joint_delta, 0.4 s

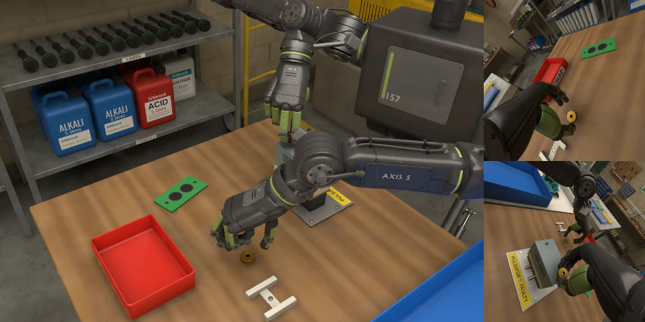R joints 126 54 -103 132 -94 67 -121, 387 -128 935, 1 1 -100, 92 40 1, 16, tips 15 31 124, 24 61 125, 5 63 126, -10 43 56, -22 42 51. L joints 92 8 -87 59 92 -58 -3, 604 -62 845, -1 1 -100, -59 81 1, 46, tips 15 -16 124, 24 -77 125, 6 -77 126, -10 -40 66, -21 -39 60. Torso joints 248. Base. Camera 1013 278 1416, -61 -52 -60, -65 76 0

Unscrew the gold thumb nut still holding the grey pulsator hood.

R495506503493508491471485t500516495i498493498m500492497r500499501l500500500 L500499500499500500500501t500500500i500500501m500500500r500500500l500500500 B500500500
